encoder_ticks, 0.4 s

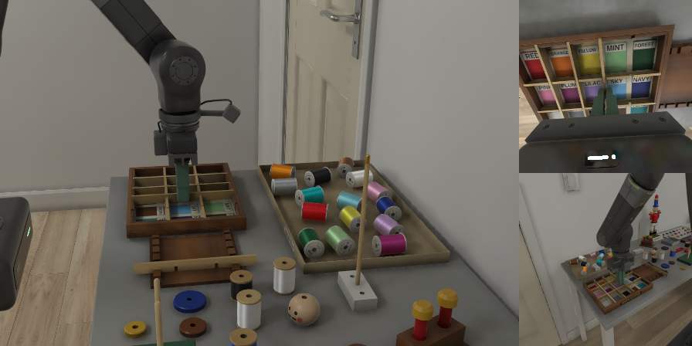R joints -10 33 109 0 38 13, 444 3 30, 0 0 -100, -5 -100 0, 3. Torso joints 349. Base. Camera 357 -985 471, 20 90 -38, 98 -22 1
1930,2424,3283,2046,2484,2198,3,349,0,0,2048

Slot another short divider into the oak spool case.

1930,2432,3284,2046,2475,2198,18,349,0,0,2048
